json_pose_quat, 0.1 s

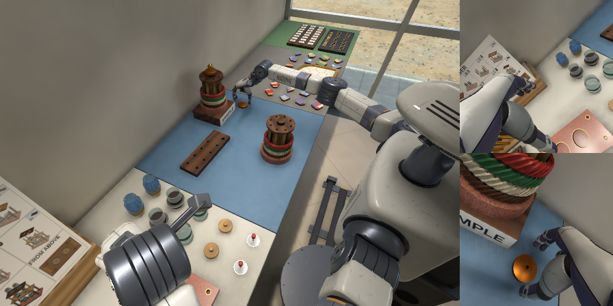R 784 -391 38, 0 0 -100, 100 5 0, 73, tips 15 3 124, 23 91 126, 6 91 125, -10 40 66, -21 39 60. L 411 471 329, 0 0 -100, -100 0 0, 96, tips 15 12 123, 21 -106 124, 4 -106 125, -13 -107 122, -28 -104 102. Base. Camera 181 495 792, 42 -53 -74, -80 -60 -3
{"right": {"position": [0.784, -0.391, 0.038], "rotation": [0.000, 0.690, 0.724, 0.001], "gripper": 0.073, "thumb": [0.015, 0.003, 0.124], "index": [0.023, 0.091, 0.126], "middle": [0.006, 0.091, 0.125], "ring": [-0.010, 0.040, 0.066], "little": [-0.021, 0.039, 0.060]}, "left": {"position": [0.411, 0.471, 0.329], "rotation": [0.000, -0.707, 0.707, 0.000], "gripper": 0.096, "thumb": [0.015, 0.012, 0.123], "index": [0.021, -0.106, 0.124], "middle": [0.004, -0.106, 0.125], "ring": [-0.013, -0.107, 0.122], "little": [-0.028, -0.104, 0.102]}, "base": [0.000, 0.000, 0.000]}

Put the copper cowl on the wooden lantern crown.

{"right": {"position": [0.784, -0.390, 0.027], "gripper": 0.063, "thumb": [0.015, 0.008, 0.124], "index": [0.023, 0.088, 0.126], "middle": [0.006, 0.086, 0.125], "little": [-0.021, 0.039, 0.059]}}
